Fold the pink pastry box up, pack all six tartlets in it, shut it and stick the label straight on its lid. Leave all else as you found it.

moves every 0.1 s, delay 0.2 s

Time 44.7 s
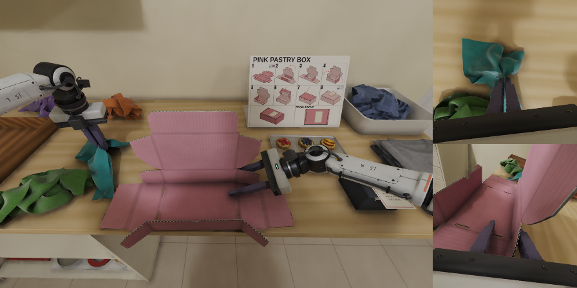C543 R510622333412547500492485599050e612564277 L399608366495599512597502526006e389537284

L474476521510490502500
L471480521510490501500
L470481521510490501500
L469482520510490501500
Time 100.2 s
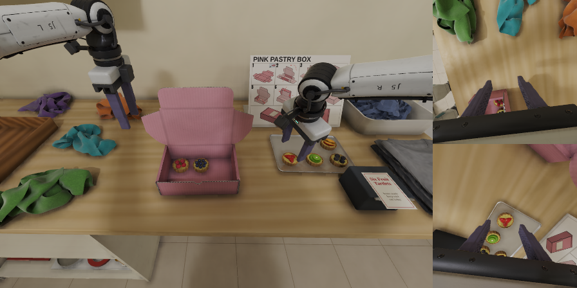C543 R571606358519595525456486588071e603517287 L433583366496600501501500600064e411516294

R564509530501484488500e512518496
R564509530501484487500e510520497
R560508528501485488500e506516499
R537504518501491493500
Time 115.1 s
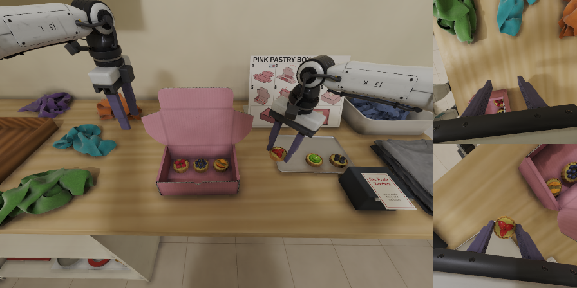C543 R547605349493600501429494571054e601528291 L433584366496600500501500600064e411516295

R445494486e467493514
R441499492500498500500e459497516
R436502496500498501500e451500516
R433502498500498501500
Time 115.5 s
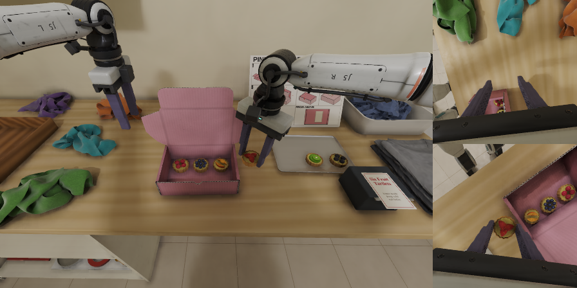C543 R520601340493600500425495566054e585524297 L433584366496600500501500600064e411516294

R431502498501498501500
R431503498501498501500
R432503498
R437502498501499500500
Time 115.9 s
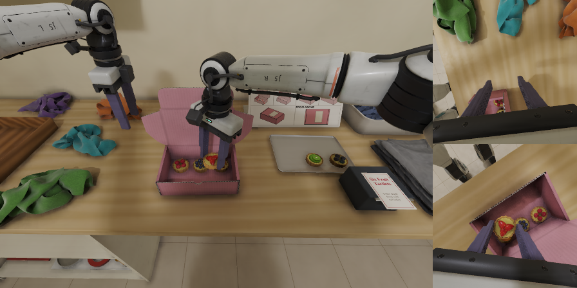C543 R490602339493600499423495564054e559526302 L433584366496600500501500600064e411516294

R461501499
R487500500501499501500
hold
R502500502
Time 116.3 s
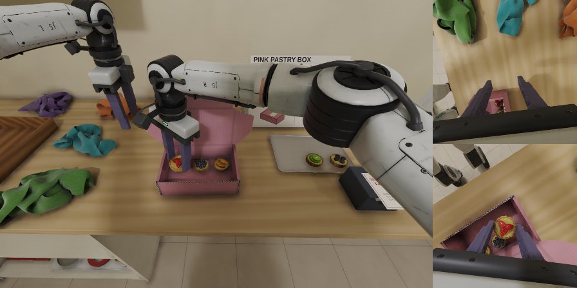C543 R472603338493600500423495563054e541529299 L434584366496600500501500600064e412516295

hold
R500503500
R499517498
R497532497
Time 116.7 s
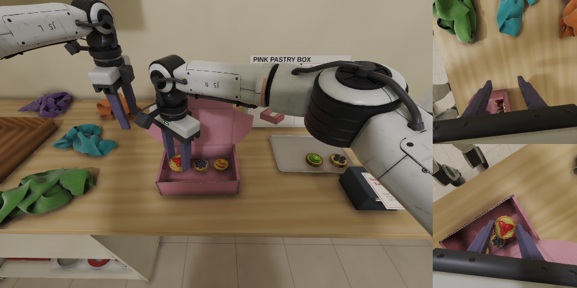C543 R472603338492600500422494563054e542530300 L434584366496600500501500600064e411516294

R495536496
R496532496
R498525498
R499519501
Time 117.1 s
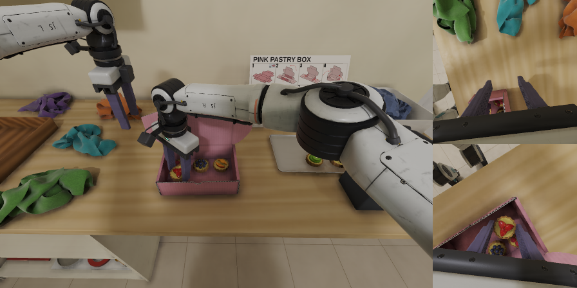C543 R471618337492600499422494563054e540537300 L433584366496600500501500600064e411516294

R500513503
R500508503501500500512
R500504503
R500502502500500500500
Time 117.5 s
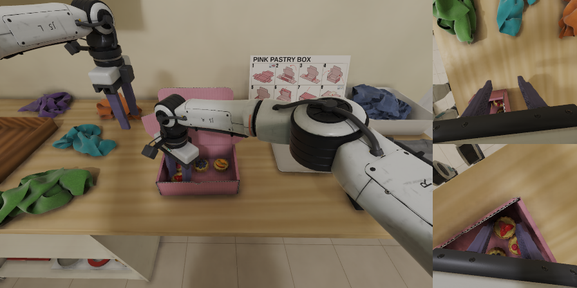C543 R470624338492600500422494563054e538541299 L433584366496600500501500600064e411516294

hold
hold
hold
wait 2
R501485501
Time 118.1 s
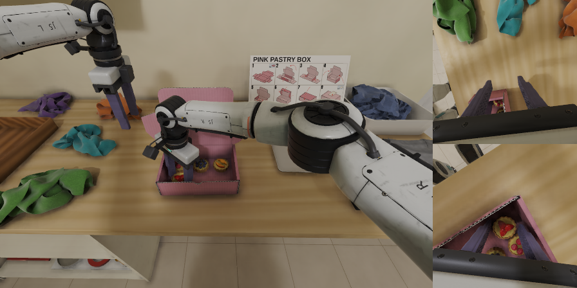C543 R470624338492600500422494563066e538541299 L433584366496600500501500600064e411516294

R503469502
R507458505
R512456507
R515467505
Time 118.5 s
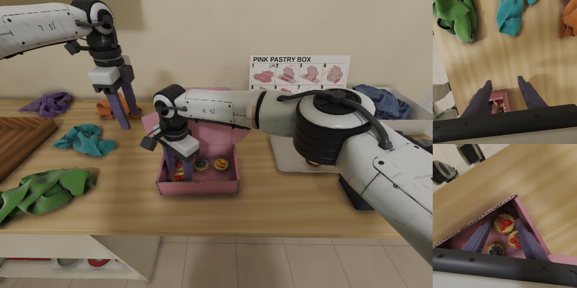C543 R471616339492600500422494563066e539538300 L433584366496600500501500600064e411516294

R521481503
R535491501499501499500
R551495501e547487504
R562498500500501498500
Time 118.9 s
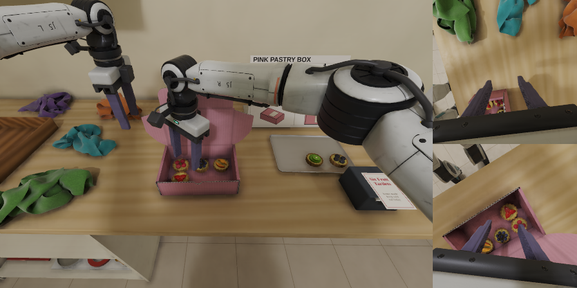C543 R482603341493600500423494563066e551528301 L434584366496600500501500600064e412516294

R566498500
R567498500499501498500
R567498500
R567499502499501498500
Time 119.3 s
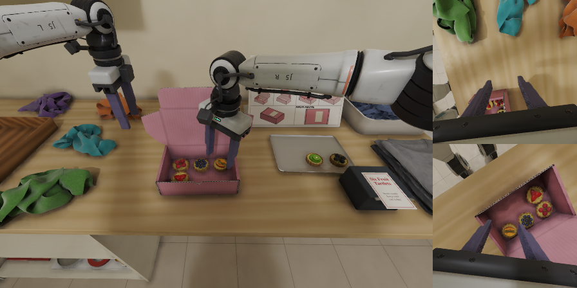C543 R510601341495600501424495564066e576524300 L433583366496600500501500600064e411516294

R567501505499501498503
R565505510
R564509515499501498506e529505486
R564512519e523504487
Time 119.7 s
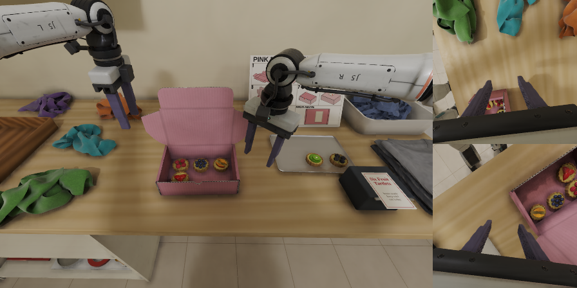C543 R536601343496600500424497565067e593524295 L433583366496600500501500600064e411516294

R563512520500500498503
R562512520500501498500
R562512520500501498503
R563512520
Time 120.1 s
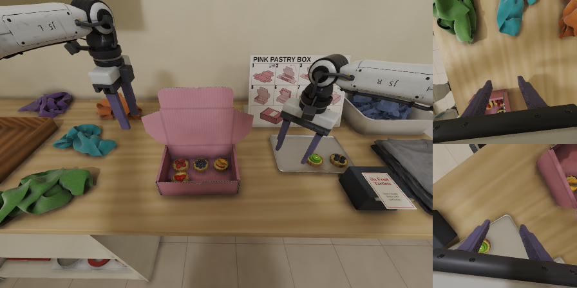C543 R567607352498600500425499566075e606528288 L433584366496600500501500600064e411516294

R559511519501501498500
R536506512
R511502504
hold
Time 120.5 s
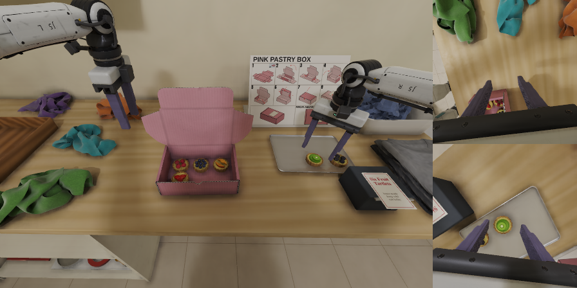C543 R590611359499600500426500567078e608532287 L433583366496600501501500600064e411516294

hold
hold
hold
R500514502500500500497
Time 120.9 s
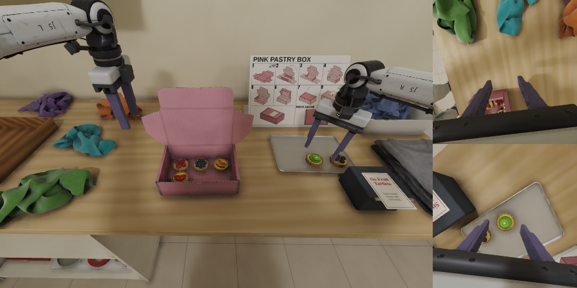C543 R590612359500600500426500567078e608533287 L433583366496600500501500600064e411516294

R500529503500500500496
R500531502
R500522501
R500512500
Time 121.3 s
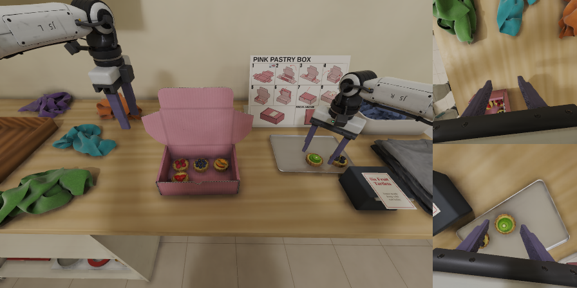C543 R590621360500600500426500567076e606537288 L433584366496600500501500600064e411516294

R499504500500500500497
hold
R500500500500500500497
hold
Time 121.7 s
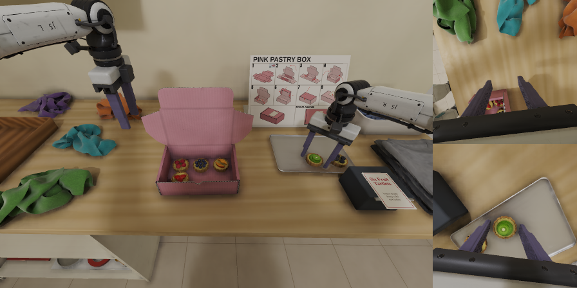C543 R590624360500600500426500567071e606539289 L433584366496600500501500600064e411516294

R500500500500500500497
hold
R500500500500500500497
hold
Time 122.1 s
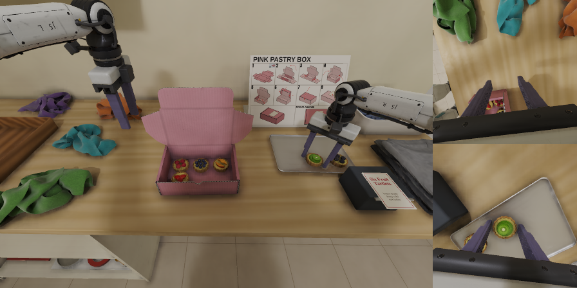C543 R590624360500600500426500567065e606539289 L433584366496600500501500600064e411516294

R500500500500500500497
hold
R500499500500500500497
hold
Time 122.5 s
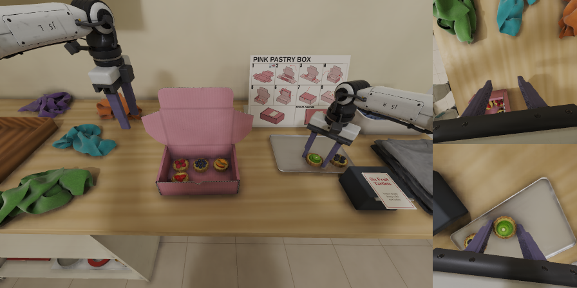C543 R590624360500600500426500567059e606539289 L433584366496600500501500600064e411516294

hold
R500500500500500500497
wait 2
R499483500
R498467499
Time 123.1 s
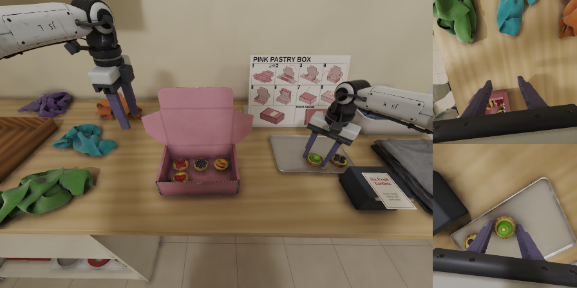C543 R590624360500600500426500567055e606539289 L433584366496600500501500600064e411516294

R493467498
R485478495e501486498
R469485490e500486498
R454488485e497489501
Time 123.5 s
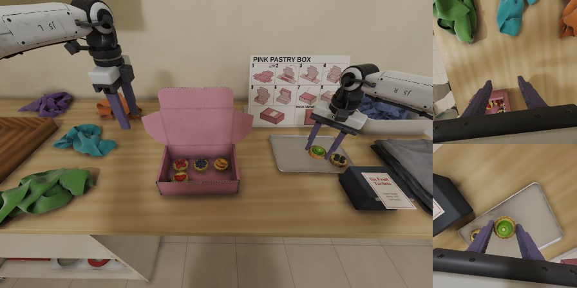C543 R587612359500600500426500567055e607532287 L433583366496600500501500600064e411516294

R444488481e493488503
R438488479
R435488478
R435488479
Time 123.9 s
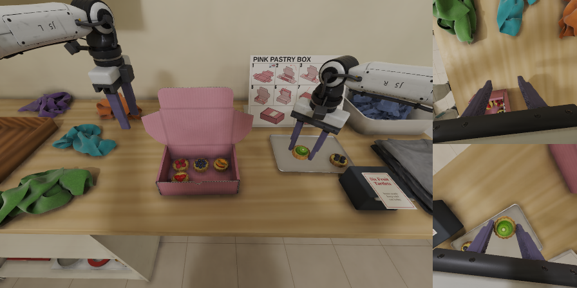C543 R564606351501600500426500567055e604527289 L433583366496600500501500600064e411516294

R435488480
R435490482
R434495487e459493516
R433499492
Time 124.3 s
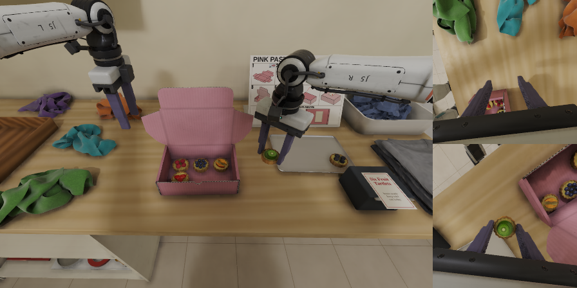C543 R535601342501600500426501567055e592524295 L433583366496600500501500600064e411516294

R432502496
R431504497
R431503498
R436503497
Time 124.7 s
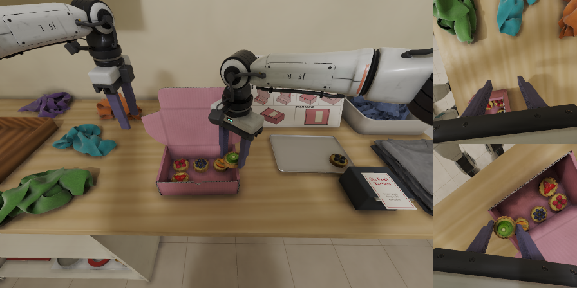C543 R505602340501600499426501567055e568524301 L433584366496600500501500600064e411516294

R461502498
R487501500
hold
R502500501501500501500
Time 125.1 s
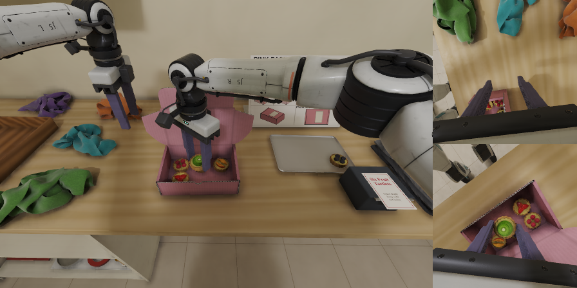C543 R487603339501600499426501567055e551527301 L434584366496600500501500600064e412516294

hold
hold
hold
hold
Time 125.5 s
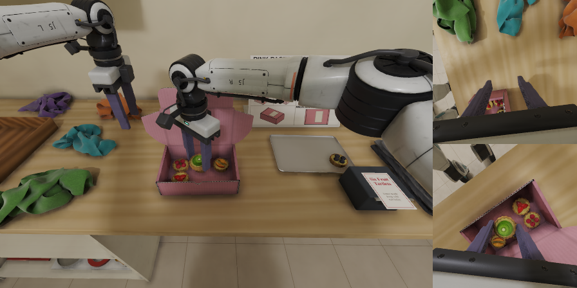C543 R487603339500600500426500567055e552527301 L433584366496600500501500600064e411516294

R500500501
hold
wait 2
R501517499
R501534497
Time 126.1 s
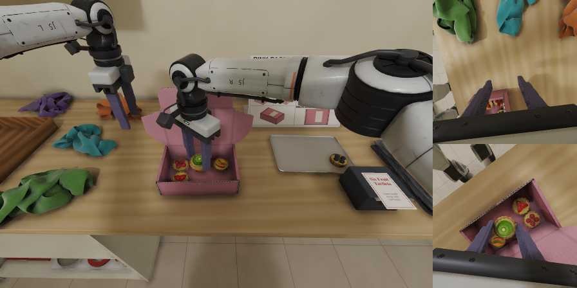C543 R487603339500600500426500567055e552527301 L433584366496600500501500600064e411516294

R501537496
R500531496
R500525498
R499519500
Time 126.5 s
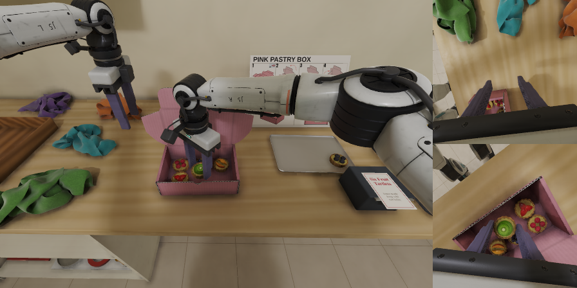C543 R488616338500600500426500567055e552534302 L433584366496600500501500600064e411516294

R500513503
R500509503500500500511
R500504503
R500501503
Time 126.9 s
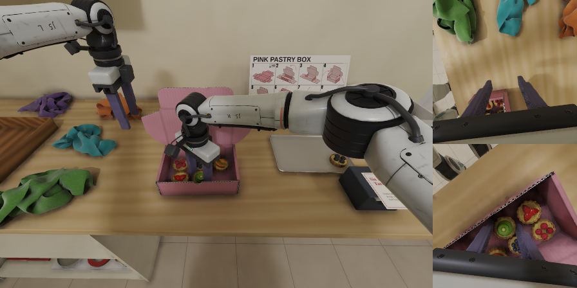C543 R488623338500600500426500567055e551537302 L433584366496600500501500600064e411516294

hold
R500500500
hold
hold
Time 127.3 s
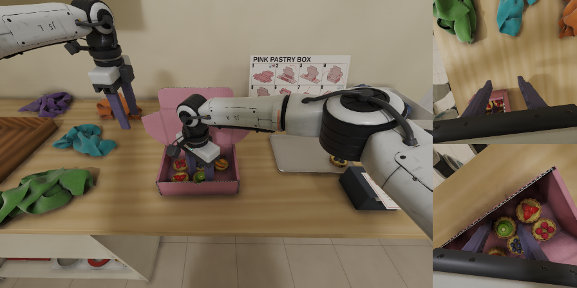C543 R488624339500600500426500567066e550538302 L433584366496600500501500600064e411516294

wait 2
R500484501
R500466502
R501456505e501474499
R504456506
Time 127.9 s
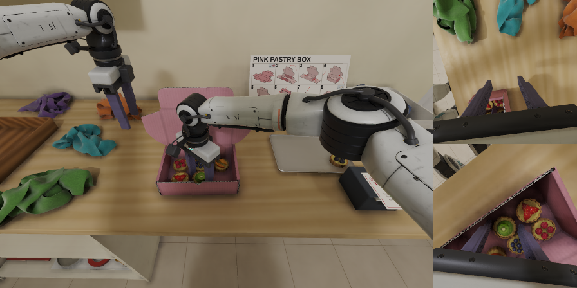C543 R488619339500600500426500567066e551535302 L433584366496600500501500600064e411516294

R511468505
R520483502
R539492501
R557495500
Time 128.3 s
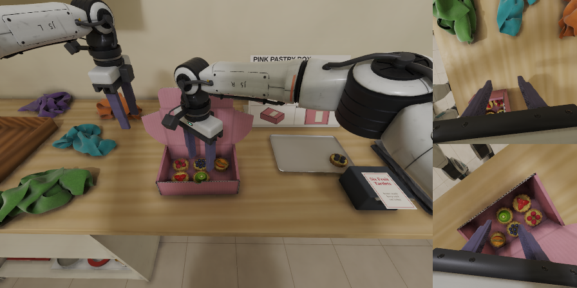C543 R491603341500600500426500567066e556526302 L434583366496600500501500600064e412516294

R567497500500501500500
R570497499
R570499501499501499500
R570501505499501499503e548499482
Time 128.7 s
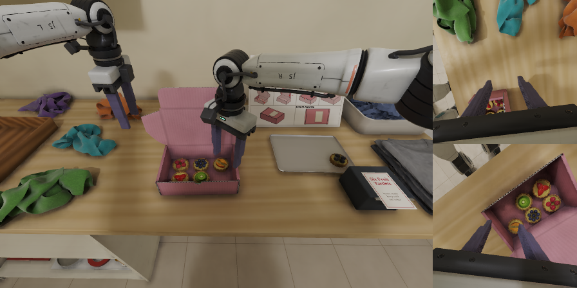C543 R516601341499600501426499568066e582523298 L433583366496600500501500600064e411516294

R570505510e541502482
R568508514499500500505e534505483
R568510515
R568509516500501499507
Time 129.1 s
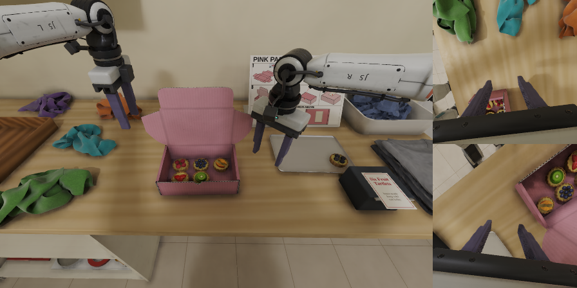C543 R547602345500600501427499568066e601524290 L433583366496600501501500600064e411516294

R568510516
R567509517500501499503
R567509517
R567509517
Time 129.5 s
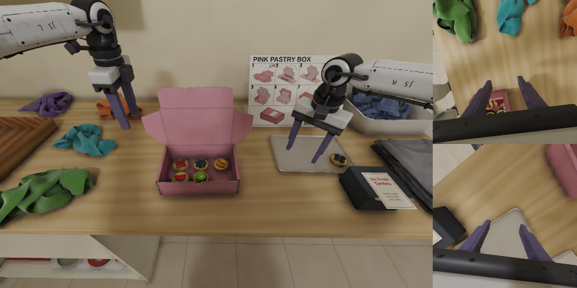C543 R576606352500600500427500569076e610529285 L433583366496600500501500600064e411516294

R567510516
R562509516
R538505510
R512501504501500499503
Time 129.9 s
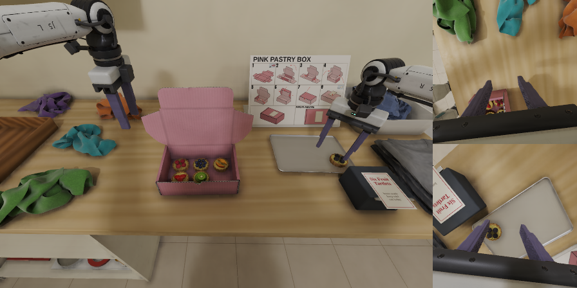C543 R606611359499600500428500569076e610534285 L433583366496600501501499600064e411516294

hold
hold
hold
hold
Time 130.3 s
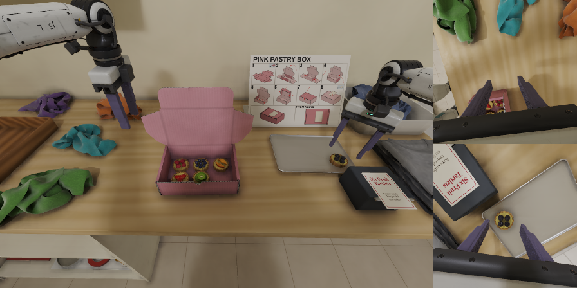C543 R612611360500600500428500569076e610535286 L433583366496600501501500600064e411516294

hold
R500500500
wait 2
R500515498500500500497
R501529497500500500496
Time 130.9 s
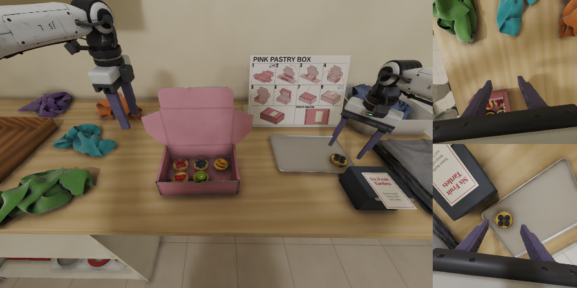C543 R612611360500600500428500569079e610535286 L433583366496600500501500600064e411516294

R501530498
R500523500500500500500
R499512500
R500503500500500500497
